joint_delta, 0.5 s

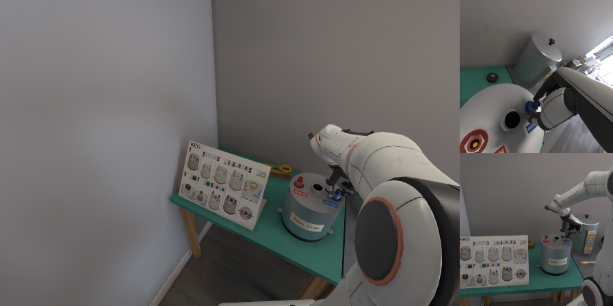R joints 21 -3 121 -59 62 71, 470 -273 239, 1 0 -100, 8 -100 0, 16, tips 21 39 176, 22 91 178, 9 62 105, -14 57 94, -30 55 84. Torso joints 467. Base. Camera 27 153 787, 79 -3 -61, -4 -100 0

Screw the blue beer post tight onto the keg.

R500500500500500500484t501509499i502488498m500500498r500501497l501500499 B500500500
